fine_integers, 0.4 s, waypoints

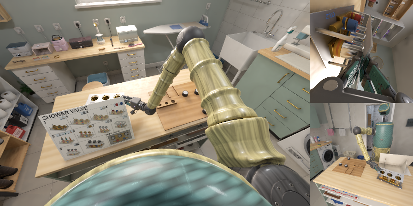R 759 50 956, 66 76 2, -1 -1 100, 4. Base. Head -16 50. Camera 125 -21 1614, 61 -17 -77, -27 -96 0
75887,4969,95624,6735,17905,18209,370,0,0,0,-2770,8771

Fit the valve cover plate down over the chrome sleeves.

75478,5455,95731,6768,17693,18411,0,5,1,5,-2768,8770
